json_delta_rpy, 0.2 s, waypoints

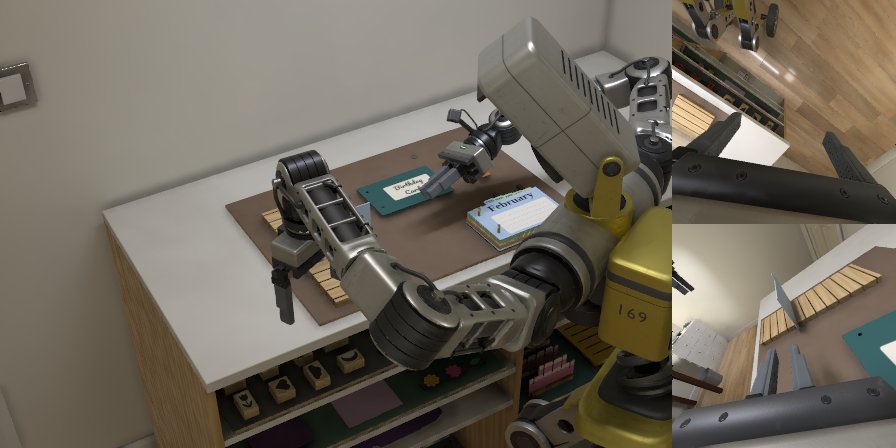R 433 -138 103, 29 89 -35, 84 -41 -35, 17. L 323 360 244, 0 0 -100, 0 100 0, 110. Base. Camera -407 1191 1172, 51 -63 -59, -80 -60 -5

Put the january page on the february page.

{"right": {"position": {"x": 18.4, "y": 33.7, "z": 1.4}, "rotation": {"roll": -3.1, "pitch": -8.7, "yaw": 0.5}}, "left": {"position": {"x": 0.0, "y": 0.0, "z": 0.7}}}
